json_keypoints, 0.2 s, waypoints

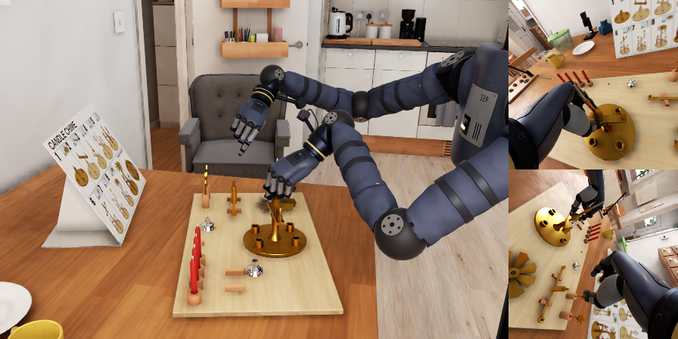R 627 -236 186, 43 3 -90, 9 99 8, 19, tips 15 23 124, 16 70 125, 7 43 75, -10 40 66, -21 39 59. L 541 -37 131, 20 -19 -96, -84 -54 -7, 10, tips 15 -29 124, 15 -62 125, 7 -45 63, -10 -42 56, -22 -42 51. Base. Camera 582 1019 592, 1 -94 -35, -100 -1 1
{"right": {"points": [575.1, -240.2, 293.8, 624.9, -255.5, 184.0, 628.3, -217.3, 187.0], "thumb": [15.1, 23.3, 124.3], "index": [15.5, 70.4, 125.1], "middle": [6.5, 43.2, 74.7], "ring": [-9.6, 40.2, 65.6], "little": [-20.9, 39.0, 59.2]}, "left": {"points": [516.1, -13.3, 245.7, 528.2, -44.6, 129.5, 553.1, -28.5, 131.6], "thumb": [15.2, -28.6, 124.2], "index": [15.4, -61.7, 125.3], "middle": [6.7, -45.1, 63.1], "ring": [-10.4, -42.3, 56.1], "little": [-22.0, -42.2, 50.8]}, "base": [0.0, 0.0, 0.000]}

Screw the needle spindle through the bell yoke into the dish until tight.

{"right": {"points": [574.9, -240.0, 294.0, 624.7, -255.4, 184.1, 628.1, -217.0, 187.1], "thumb": [15.3, 23.0, 124.3], "index": [15.5, 70.5, 125.1], "middle": [6.5, 43.2, 74.8], "ring": [-9.7, 40.3, 65.5], "little": [-20.6, 39.1, 59.1]}, "left": {"points": [516.4, -13.3, 242.6, 533.1, -41.2, 126.6, 549.9, -30.3, 128.2], "thumb": [16.5, -41.2, 121.0], "index": [17.4, -50.1, 122.1], "ring": [-10.5, -42.2, 56.6], "little": [-21.5, -42.2, 50.6]}, "base": [0.1, 0.0, 0.000]}
